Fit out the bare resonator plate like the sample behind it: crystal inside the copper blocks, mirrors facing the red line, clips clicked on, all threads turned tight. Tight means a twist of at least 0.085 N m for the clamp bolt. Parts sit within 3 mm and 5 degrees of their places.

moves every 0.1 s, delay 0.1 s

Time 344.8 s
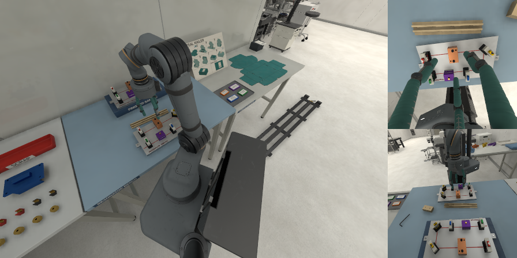C554 R444631373500600500528500596080e487542333

R510482482
R506491490
R503497495
hold
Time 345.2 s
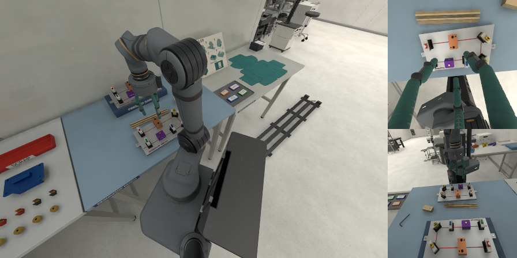C554 R448621365500600500528500596080e494540326

hold
hold
hold
hold
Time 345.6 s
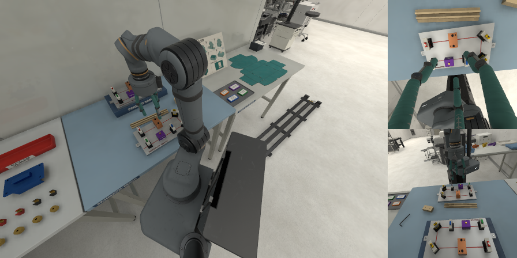C554 R449621365500600500528500596080e494540326

hold
hold
hold
hold
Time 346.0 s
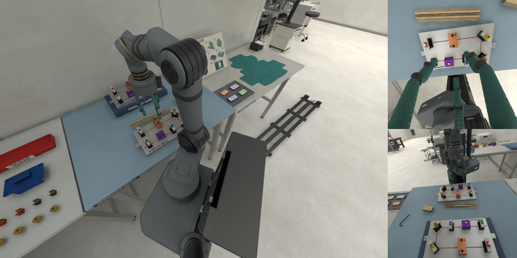C554 R449621365500600500528500596080e494540326

hold
hold
hold
hold
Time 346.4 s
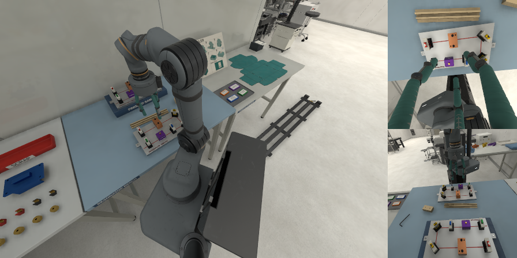C554 R449621365500600500528500596080e494540326

done
